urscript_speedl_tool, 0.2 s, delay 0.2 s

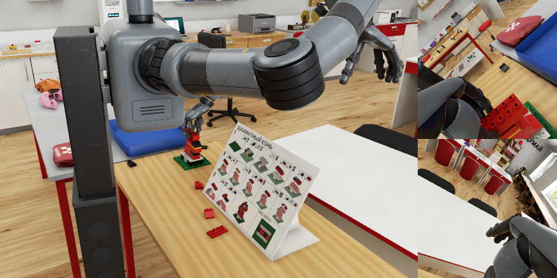R 382 227 888, 1 100 0, 95 -1 30, 96, tips 17 -13 122, 29 106 123, 6 107 125, -18 107 121. L -67 616 1455, 1 100 -2, 90 0 44, 25, tips 16 -24 123, 25 -66 125, 6 -66 125, -14 -42 56. Base. Camera 760, 0 40 91, 100 0 0

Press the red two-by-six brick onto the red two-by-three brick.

speedl(in_tool([0.000, 0.000, 0.000, 0.00, 0.00, 0.00]), a=5) # right
rq_move(0) # right
set_thumb([0.000, 0.000, 0.000]) # right
set_index([0.000, 0.000, 0.000]) # right
set_middle([0.000, 0.000, 0.000]) # right
set_ring([0.000, 0.000, 0.000]) # right
speedl(in_tool([-0.001, 0.004, 0.033, 0.00, 0.00, 0.00]), a=5) # left
rq_move(227) # left
set_thumb([0.000, 0.000, 0.000]) # left
set_index([0.000, 0.000, 0.000]) # left
set_middle([0.000, 0.000, 0.000]) # left
set_ring([0.000, 0.000, 0.000]) # left
set_base([0.000, 0.000, 0.00])
